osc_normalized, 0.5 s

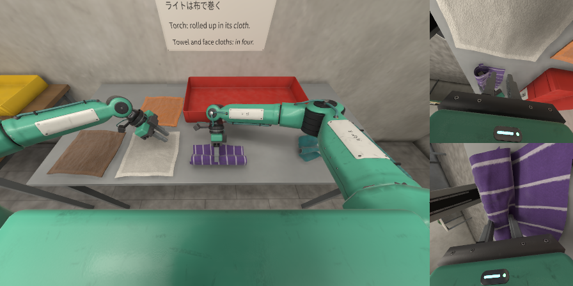R 454 -7 35, -64 -1 -77, 77 0 -64, 32. L 521 225 111, 1 -53 -85, 100 1 0, 24. Base. Head 0 55. Camera 128 2 627, 57 0 -82, 0 -100 0

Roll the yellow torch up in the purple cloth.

[-0.002, 0.003, -0.001, 0.000, 0.421, -0.002, 0.50, 0.000, 0.000, 0.000, 0.000, 0.000, 0.000, 0.57, 0.000, 0.000, 0.000, 0.000, 0.000]
